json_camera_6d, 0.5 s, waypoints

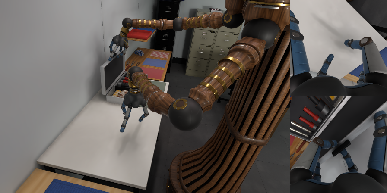R -251 -353 1492, -42 73 55, -88 -46 -6, 21, tips 0 -20 177, 130 0 169, 0 21 177, -127 0 171. L -66 124 1051, -6 85 53, 92 25 -30, 59, tips 0 40 179, 144 0 160, 0 -39 179, -146 0 158. Base. Camera 1640, 6 -85 -53
{"right": {"position": [-0.251, -0.353, 1.492], "rotation": [-0.210, 0.509, -0.835, -0.884, -0.463, -0.060], "gripper": 0.021, "thumb": [0.000, -0.020, 0.177], "index": [0.130, 0.000, 0.169], "middle": [0.000, 0.021, 0.177], "ring": [-0.127, 0.000, 0.171]}, "left": {"position": [-0.066, 0.124, 1.051], "rotation": [0.388, -0.466, 0.795, 0.920, 0.252, -0.301], "gripper": 0.059, "thumb": [0.000, 0.040, 0.179], "index": [0.144, 0.000, 0.160], "middle": [0.000, -0.039, 0.179], "ring": [-0.146, 0.000, 0.158]}, "base": [0.000, 0.000, 0.000]}

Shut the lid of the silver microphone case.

{"right": {"position": [-0.225, -0.350, 1.487], "rotation": [-0.211, 0.506, -0.836, -0.875, -0.480, -0.070], "gripper": 0.029, "thumb": [0.000, -0.023, 0.179], "index": [0.145, 0.000, 0.159], "middle": [0.000, 0.025, 0.180], "ring": [-0.146, 0.000, 0.158]}, "left": {"position": [-0.066, 0.125, 1.051], "rotation": [0.388, -0.466, 0.795, 0.920, 0.246, -0.304], "gripper": 0.059, "thumb": [0.000, 0.039, 0.179], "index": [0.147, 0.000, 0.157], "middle": [0.000, -0.039, 0.179], "ring": [-0.146, 0.000, 0.158]}, "base": [0.000, 0.000, 0.000]}
